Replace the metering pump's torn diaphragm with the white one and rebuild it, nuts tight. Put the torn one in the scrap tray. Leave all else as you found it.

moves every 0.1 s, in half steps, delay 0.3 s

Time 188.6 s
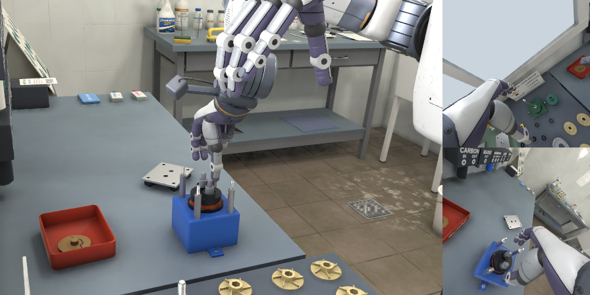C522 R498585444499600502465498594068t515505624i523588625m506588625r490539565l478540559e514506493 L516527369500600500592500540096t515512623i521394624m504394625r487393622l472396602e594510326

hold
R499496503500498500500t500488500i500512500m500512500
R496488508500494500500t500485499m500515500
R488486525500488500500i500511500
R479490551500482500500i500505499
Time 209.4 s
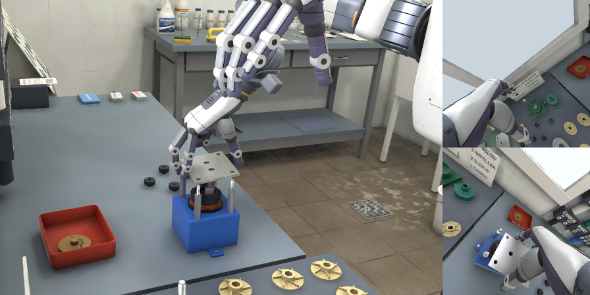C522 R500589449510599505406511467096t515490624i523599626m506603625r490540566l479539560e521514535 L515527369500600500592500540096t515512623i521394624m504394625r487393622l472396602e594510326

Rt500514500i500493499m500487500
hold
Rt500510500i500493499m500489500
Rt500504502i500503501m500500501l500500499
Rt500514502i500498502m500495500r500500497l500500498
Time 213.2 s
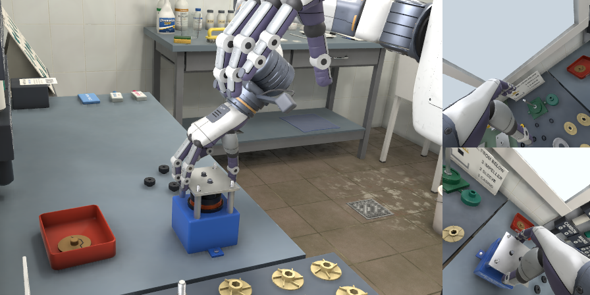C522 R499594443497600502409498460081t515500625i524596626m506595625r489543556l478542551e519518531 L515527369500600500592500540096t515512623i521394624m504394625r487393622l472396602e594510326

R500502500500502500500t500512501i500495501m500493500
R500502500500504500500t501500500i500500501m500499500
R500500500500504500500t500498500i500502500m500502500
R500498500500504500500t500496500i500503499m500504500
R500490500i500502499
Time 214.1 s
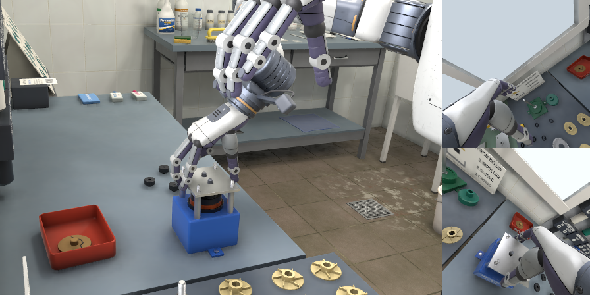C522 R499593443497600502407498462088t515495625i524597627m506600625r489543556l478542551e519518530 L515527369500600500592500540096t515512623i521394624m504394625r487393622l472396602e594510326

R480466588499520498500t500497499i500502499r500498506l500499504
R478484607499522498500t500497499i500502499r500499505l501497505
R476496611500522500500l501498506
R476504611500520500500t500498500r500500502
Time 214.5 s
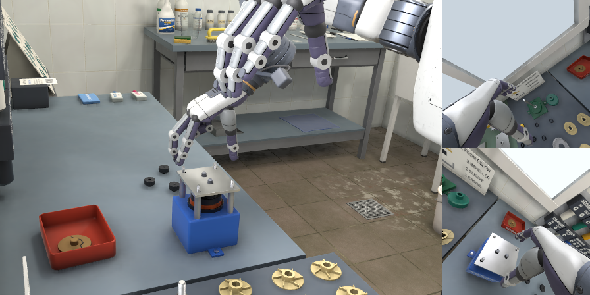C522 R498583451498600502405498470092t515494625i524601626m506602625r490540558l478541552e522513537 L516527369500600500592500540096t515512623i521394624m504394625r487393622l472396602e594510326

R476508608500520500500r500500502
R478516609500522500500r500500502l501500502
R477526605500522500500r500500502
R478542602499522498500r500500502
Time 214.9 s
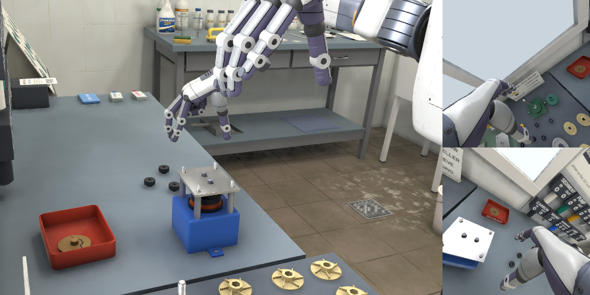C522 R493582473498600501401499484095t515491624i523598627m506603625r490540563l478539558e534517555 L515527370500600500592500540096t515512623i521394624m504394625r487393622l472396602e594510326

R479554594499520498500
R485572578500520500500
R488586561500520500500
R491590540500520500500
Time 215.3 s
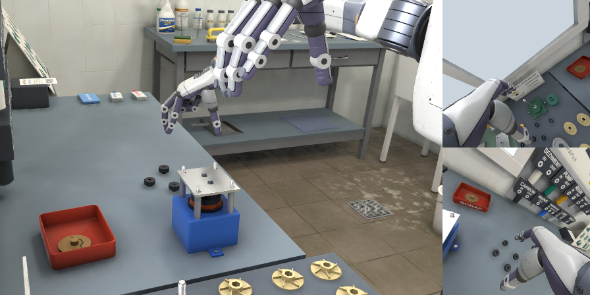C522 R488589494499600500400499500095t515491624i523598627m506603625r490540565l479539560e548525568 L516527370500600500592500540096t515512623i521394624m504394625r487393622l472396602e594510326

R494586523500518500500
R497562509500512500500
R499540503500506500500
R500518500
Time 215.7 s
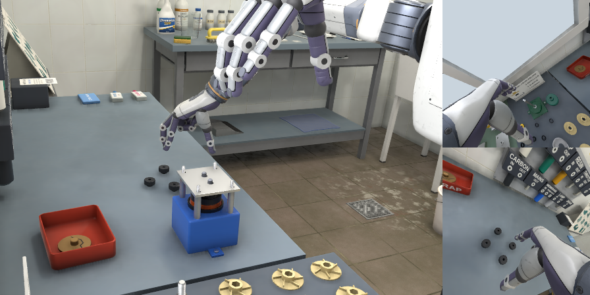C522 R486606506500600500401500513095t515491624i523598627m506603625r490540566l479539560e552528570 L516527369500600500592500540096t515512623i521394624m504394625r487393622l472396602e594510326

hold
hold
hold
hold
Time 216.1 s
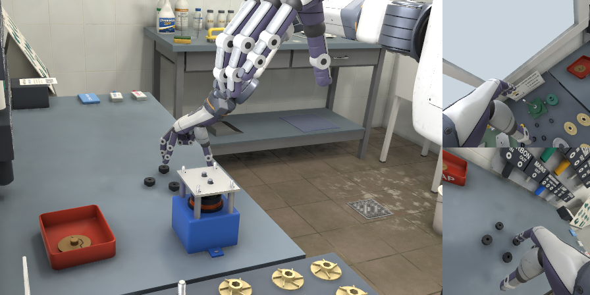C522 R486613506500600500402500517095t515491624i523598627m506603625r490540566l479539560e548529568 L515527369500600500592500540096t515512623i521394624m504394625r487393622l472396602e594510326

hold
Rt500513501i500494499m500488500
R500498500500498500500
Rt500511500i500494499m500488500
R500500500500496500500t500508499i500493499m500488500
R500508500500500500500t500509499i500490499m500488500
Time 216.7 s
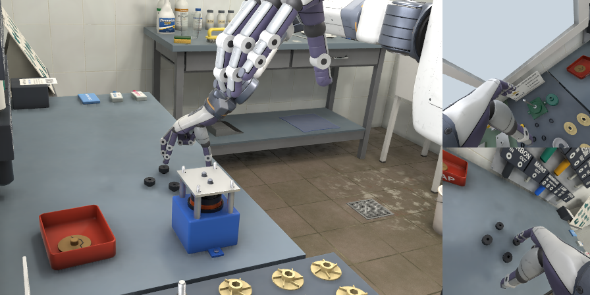C522 R486613506500600500402500517082t515498625i523594627m506596625r490540566l479539560e548529568 L515527369500600500592500540096t515512623i521394624m504394625r487393622l472396602e594510326

R500516500500504500500t500511500i500490500m500488500
R499526498t500511500i501488500m500488500
R499534498t500510500i500488500m500495500
R500532500t500508500i500495500m500495500
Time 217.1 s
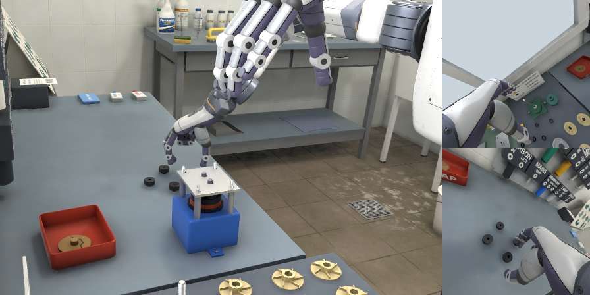C522 R486614506500600500401500516057t515510624i523584625m506581625r490540566l479539560e549529568 L516527369500600500592500540096t515512623i521394624m504394625r487393622l472396602e594510326

R501522502t500502500i500495500
R500510500t500499500i500499500m500499500
R500504500t500505499i500495499m500497499l500500499
Rt500502500i500499500m500499500l500501500
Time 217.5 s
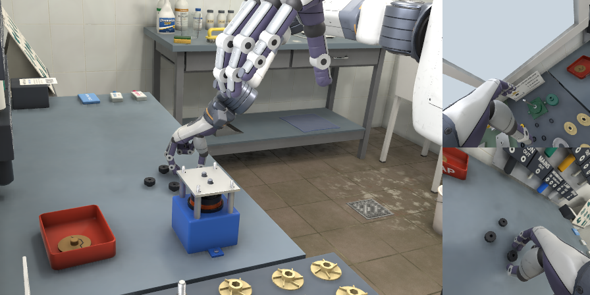C522 R486620506500600500402500518036t515522624i524573625m506572625r490540566l479539560e546530566 L515527369500600500592500540096t515512623i521394624m504394625r487393622l472396602e594510326

Rt501508499i500496500m500496499r500500499l500500499
Rt500499500i500501500m500501500r500500501l500500501
Rt500509500i500495500m500496500
Rt499503501r500500501
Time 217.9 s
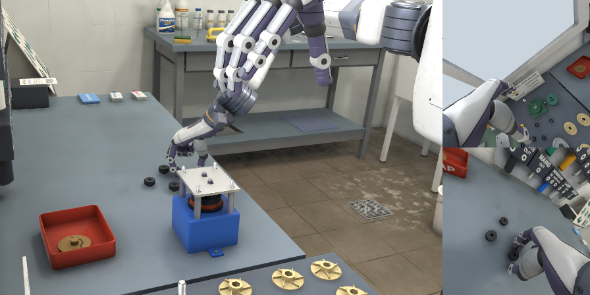C522 R486621506500600500402500518031t515524624i524570625m506569625r490540566l479539559e545530565 L515527369500600500592500540096t515512623i521394624m504394625r487393622l472396602e594510326

Rm500496500
Rt500498500i500499500m500496500l500500499
Rm500496501
Ri500501500m500495500
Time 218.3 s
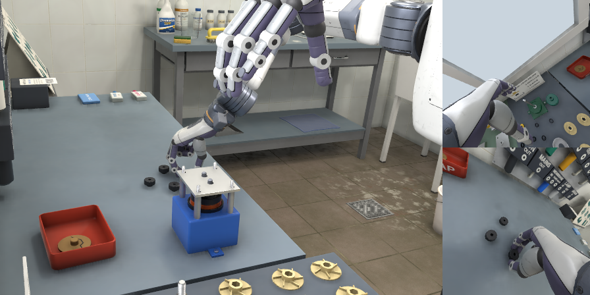C522 R486621506500600500402500518021t515529625i524566625m506566625r490540566l479539560e545530565 L515527369500600500592500540096t515512623i521394624m504394625r487393622l472396602e594510326

Rt501508498i500497499m500499499r500500499
Rt501513497i499494499m500498498r500500497l501500497
R500494500
R500484500t501511497i499494498m500495497r500500497
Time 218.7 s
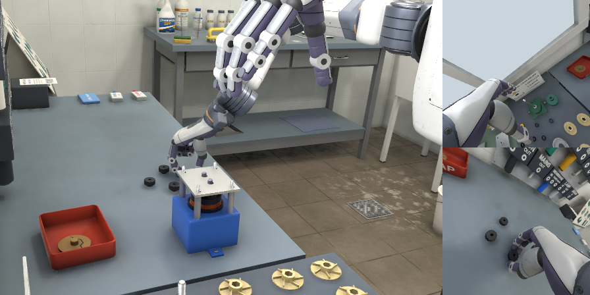C522 R486621506500600500402500518022t515527625i524566625m506562626r490540566l478539559e545530565 L515527369500600500592500540096t515512623i521394624m504394625r487393622l472396602e594510326

R501464497500496500500t501513496i499492497m499494497r500500497l501501497
R501440494500488500500t501514496i499492497m499494497r500500497
R504418488500480500500i499492498r500500497
R507404478500474500500m500495499r500501497l500500498
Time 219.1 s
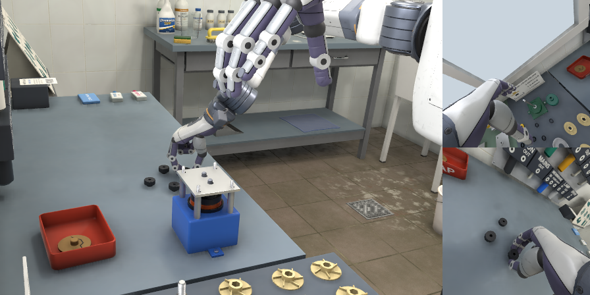C522 R486618506500600500402500517018t515531624i524565625m506562624r490540563l479539556e546530566 L515527369500600500592500540096t515512623i521394624m504394625r487393622l472396602e594510326

R511402463500472500500l500500498
R517408447499470498500
R522420432499470498500t502515495i498490497m500494497r500501498l500501498
R526434417500470500500t502517495m500493497
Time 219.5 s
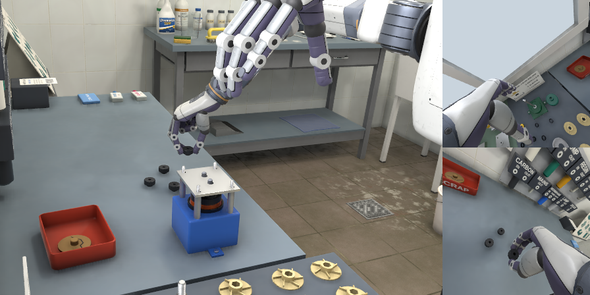C522 R487602503500600500400499503017t515532624i524565625m506562624r490540559l479540553e552528570 L516527370500600500592500540096t515512623i521394624m504394625r487393622l472396602e594510326

R531450407500470500500t502518494i498489497
R532464401500470500500i498488496r499501499l500501499
R532478398500472500500e440472454
R533488395499472498500t502519493m500493497r500501499
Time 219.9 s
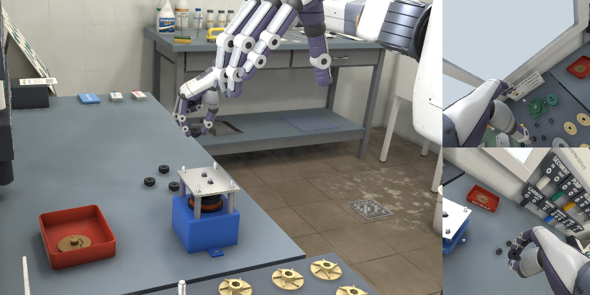C522 R492586489500600500402500482016t515532624i524565625m506562624r490541557l479541551e551527570 L516527370500600500592500540096t515512623i521394624m504394625r487393622l472396602e594510326

R532494401500472500500r500501499
R530504412500476500500t502520493
R523512434500480500500i498487496
R512520465499488498500
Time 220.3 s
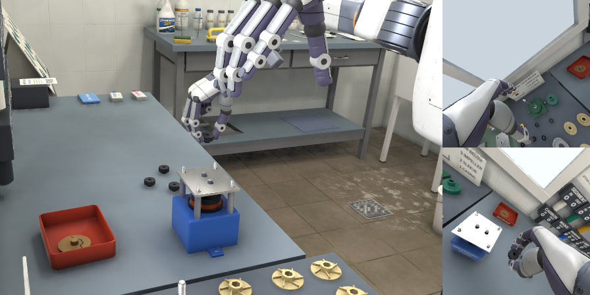C522 R498582468500600500407500463016t515532624i523565625m506562624r490542556l478542551e539522560 L515527369500600500592500540096t515512623i521394624m504394625r487393622l472396602e594510326

R504518488499494498500
hold
hold
hold
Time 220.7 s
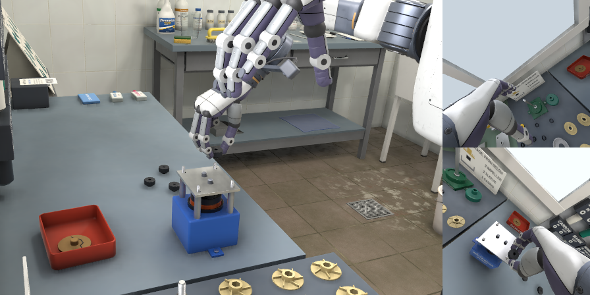C522 R502585457500600501412500452016t514532624i523565625m506562624r490543556l478542550e531520551 L515527369500600500592500540096t515512623i521394624m504394625r487393622l472396602e594510326

hold
R498506501
R498510504
R498516504
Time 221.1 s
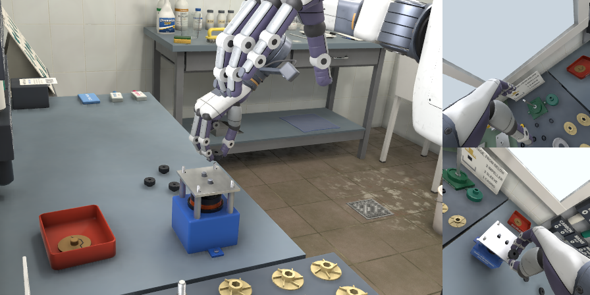C522 R502585456501600500413501451016t514532624i523565625m506562624r490543556l478542550e530521551 L515527369500600500592500540096t515512623i521394624m504394625r487393622l472396602e594510326

R499516503
R500516500
R500512500
R500508500
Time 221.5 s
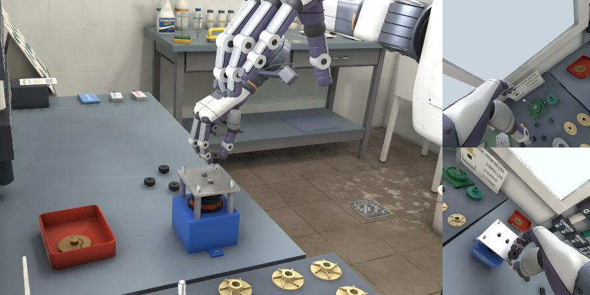C522 R502588457501600500413501451016t514532624i523565625m506562624r490543556l478542550e530522551 L515527369500600500592500540096t515512623i521394624m504394625r487393622l472396602e594510326

hold
hold
R500500500500520500500
R500500500500546500500e475492466
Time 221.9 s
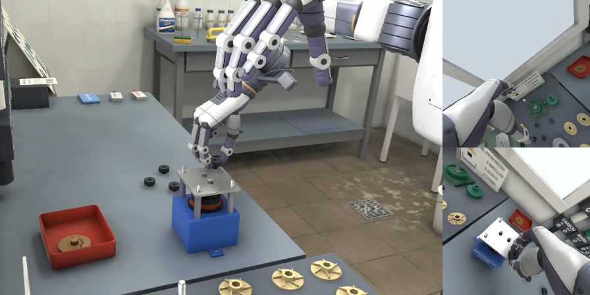C522 R502590457500600500413500451016t514532624i523564625m506561624r490543556l478542550e530523551 L515527369500600500592500540096t515512623i521394624m504394625r487393622l472396602e594510326

R501502497500576500500t503520493m500494498
R501502497503598501500
R501500497503612501500
R499500498503614501500e449504392
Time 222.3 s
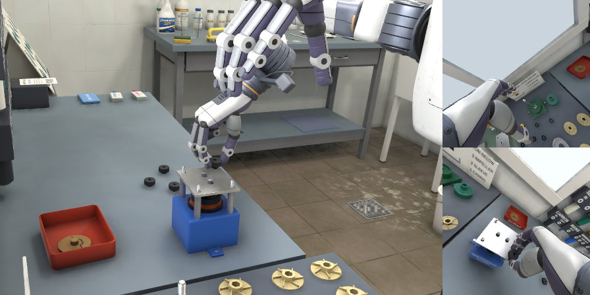C522 R502590457501600500405500470016t514532624i523564625m506561624r490543556l478542550e528522548 L516527370500600500592500540096t515512623i521394624m504394625r487393622l472396602e594510326

R498502497500614500500e461484389
R498502497500614500500e472452391
R499500498502614499500t506520493e484428395
R496500498502614499500e494436412
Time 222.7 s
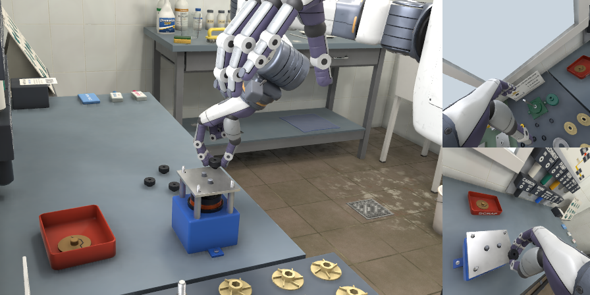C522 R503590457500600500410500543016t513532624i523564625m506561624r490543556l478542550e517523529 L516527369500600500592500540096t515512623i521394624m504394625r487393622l472396602e594510326

R496500498502614499500
R494500499500616500500
R496500501499614498500
R496500501499614498500
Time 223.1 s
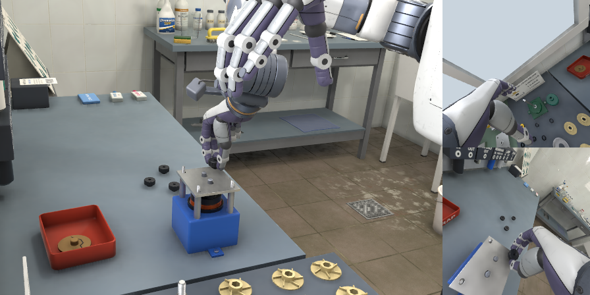C522 R503590456500600500467500594016t513532624i523564625m506561625r490543556l478542550e514512509 L516527369500600500592500540096t515512623i521394624m504394625r487393622l472396602e594510326

R496500501500614500500
R494500502498612501500
R495500503498614501500
R495500503497614499500
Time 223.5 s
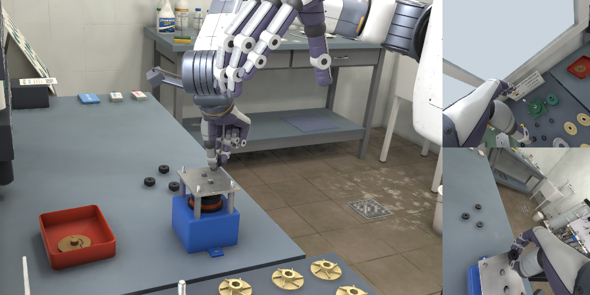C522 R502590456500600501544499590016t513532624i523564625m506561625r490543556l478542550e513516504 L516527369500600500592500540096t515512623i521394624m504394625r487393622l472396602e594510326

R495500503497616499500e511510565
R496500505497616499500
R496500505498616501500
R497500507498614501500
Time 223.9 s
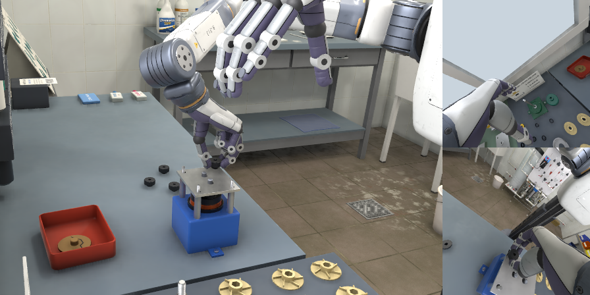C522 R502590456500600501594500534016t513532624i523564625m506562625r490543556l478542550e513520511 L515527369500600500592500540096t515512623i521394624m504394625r487393622l472396602e594510326

R497500507498614501500t507520493i498487495m500495498e540498601
R499500506497616502500
R499500506497616502500
R502500506498612501500e555488588
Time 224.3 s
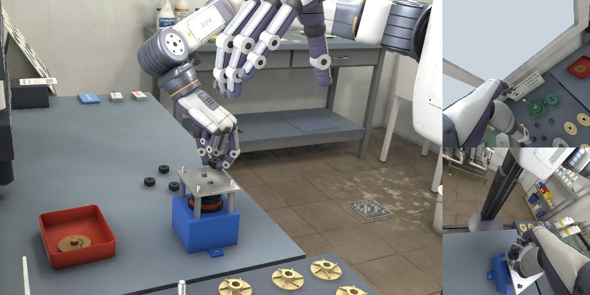C522 R501590456500600501590501457016t513532624i523564625m506562625r490543556l478542550e517521527 L515527369500600500592500540096t515512623i521394624m504394625r487393622l472396602e594510326

R501500504498604501500
R502500503498592501500
R502500503497574502500
R502500503497542502500e519486521
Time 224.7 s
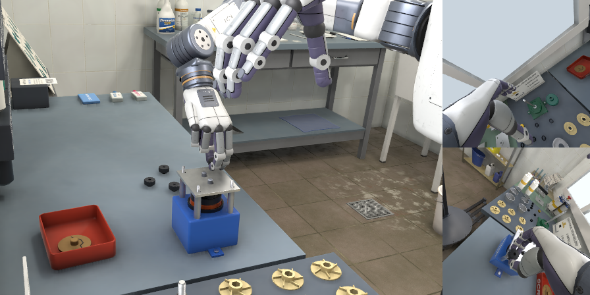C522 R501590456500600502534501406016t515532624i523565625m506562625r490543556l478542550e526520545 L515527369500600500592500540096t515512623i521394624m504394625r487393622l472396602e594510325

R501500502498516501500
hold
hold
R503500501500496500500t503517494i499487496
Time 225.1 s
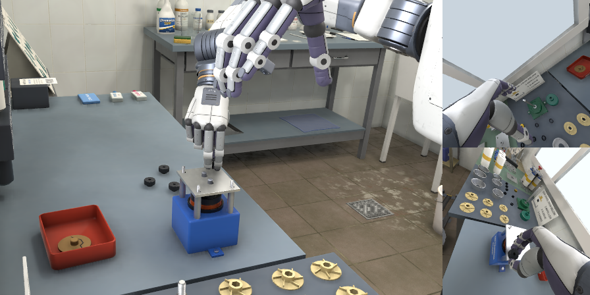C522 R501590457500600500492500400016t515532624i523565625m506562625r490543556l478542550e532517552 L515527369500600500592500540096t515512623i521394624m504394625r487393622l472396602e594510326

R504500499498492501500t501507498i499495498m500498499
R504500499498478501500t500499500i500501500m500501500
R503500501500458500500t500497500i499503500m500503500
R502500499500424500500t501496500i500504500m500504500e473530470
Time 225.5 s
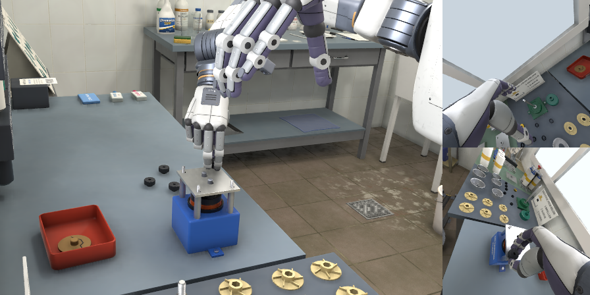C522 R501590457500600501493501400016t515532624i524565625m506562625r490543556l478542550e532516552 L515527369500600500592500540096t515512623i521394624m504394625r487393622l472396602e594510326

R502500499500398500500
R499500498499384498500
R496498498499380498500i500498500
R499500498500378500500
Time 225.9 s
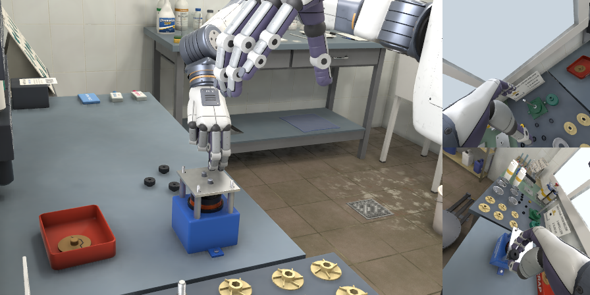C522 R502590457500600501531501405024t515528624i523569625m506566625r490543556l478542550e529519549 L516527369500600500592500540096t515512623i521394624m504394625r487393622l472396602e594510326

R500500500500378500500t500498500m500501500r500499502l500499501
R500500500501380502500r500500503l500499503e464484397
R499500498501380502500i500501500m500502500r500499503l500499503
R499498498501380502500t499499500r500498507l501498506
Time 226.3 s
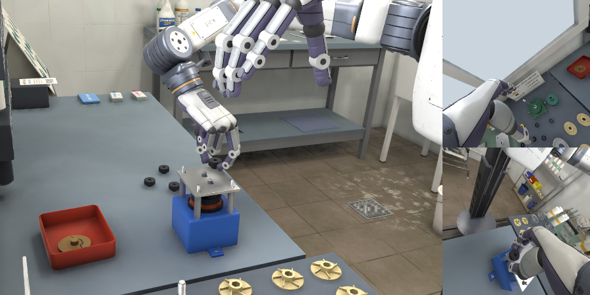C522 R502590456500600500591500459025t516527624i523568625m506567625r490543556l478542550e519523533 L515527369500600500592500540096t515512623i521394624m504394625r487393622l472396602e594510326

R499500498503382501500i500501501r500499505l500500504e487486427
R498500501503380501500l500500503e493468437
R498500501501380502500r500500502l500500502e500448447
R500500500501380502500r500500502
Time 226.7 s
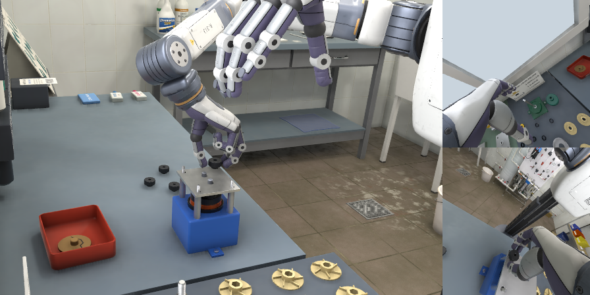C522 R502590456500600499592500540028t515525624i523568625m506568625r490540562l478539556e513521514 L515527369500600500592500540096t515512623i521394624m504394625r487393622l472396602e594510326

R502498499501380502500r500500502e505462482
R501500502500382500500l501500501
R501500502500382500500e508466516
R501500502500380500500
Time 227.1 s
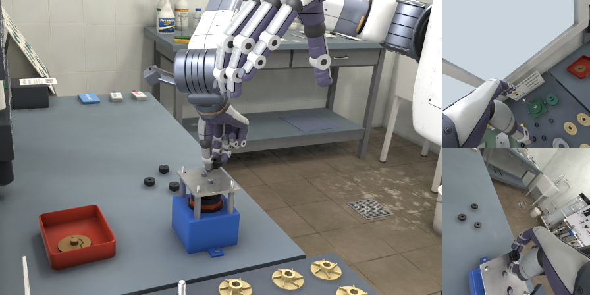C522 R502590456500600500532500595028t515525624i523569626m506569625r490541565l478540558e513513504 L516527369500600500592500540096t515512623i521394624m504394625r487393622l472396602e594510326

R500498500500380500500
R501500502500382500500
R501500502500382500500
R501500502500382500500e526506603
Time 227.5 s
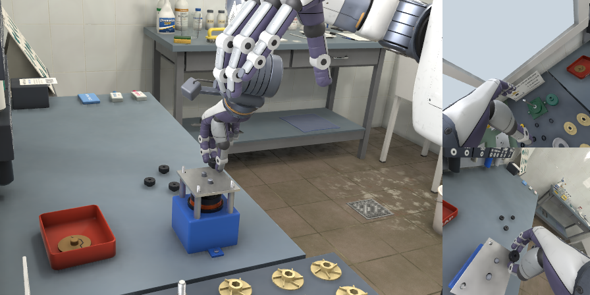C522 R502590456500600500451500587028t515525624i523568626m506569625r490541566l479540559e514507506 L515527369500600500592500540096t515512623i521394624m504394625r487393622l472396602e594510326

R500500500500380500500e534538629
R499500503498380501500
R498500504498384501500
R499498503498392501500
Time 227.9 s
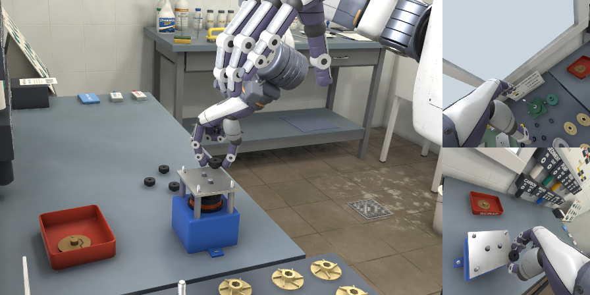C522 R502590456501600501402501522028t515525624i523568626m506569625r490541566l479540559e518505522 L516527369500600500592500540096t515512623i521394624m504394625r487393622l472396602e594510326

R498500501500402500500
R497500499497424499500
R494500499497460499500
R496500501
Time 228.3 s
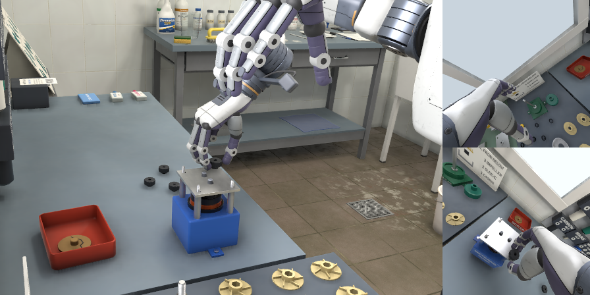C522 R503590457500600501416500446028t515525624i523568626m506569625r490541566l479540559e528512546 L515527370500600500592500540096t515512623i521394624m504394625r487393622l472396602e594510326

R498500501500498500500
hold
R500500500
Rt500503501i500494500m500496501
